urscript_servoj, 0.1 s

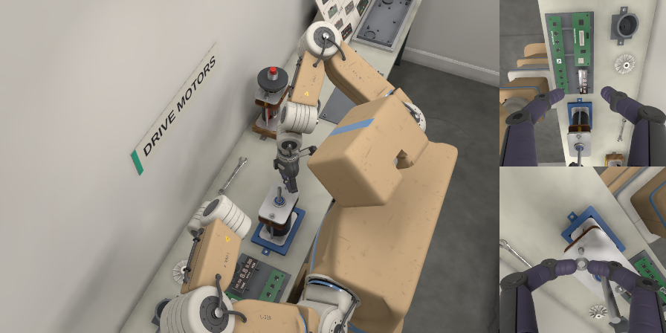R joints 120 15 -105 130 -67 16 68, 275 -137 201, 0 -1 -100, -72 70 -1, 11, tips 0 -15 130, 0 13 130. L joints 144 31 -112 127 -69 40 5, 296 218 316, 0 0 -100, 100 1 0, 46, tips 0 31 146, 0 -31 146. Torso joints 488. Base. Camera 3 551 1388, 28 -48 -83, -89 -45 -4
servoj([2.0931, 0.2624, -1.8366, 2.2644, -1.1718, 0.2838, 1.1927]) # right
rq_move(233) # right
set_thumb([0.000, -0.015, 0.130]) # right
set_index([0.000, 0.013, 0.130]) # right
servoj([2.5179, 0.5491, -1.9540, 2.2090, -1.2004, 0.6941, 0.0808]) # left
rq_move(162) # left
set_thumb([0.000, 0.031, 0.146]) # left
set_index([0.000, -0.031, 0.146]) # left
set_torso([0.488])
set_base([0.000, 0.000, 0.0000])

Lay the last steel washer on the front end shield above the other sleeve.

servoj([2.0807, 0.2656, -1.8438, 2.2655, -1.1684, 0.2689, 1.1885]) # right
rq_move(255) # right
set_thumb([0.000, -0.013, 0.128]) # right
set_index([0.000, 0.008, 0.128]) # right
set_base([0.000, 0.000, 0.0001])
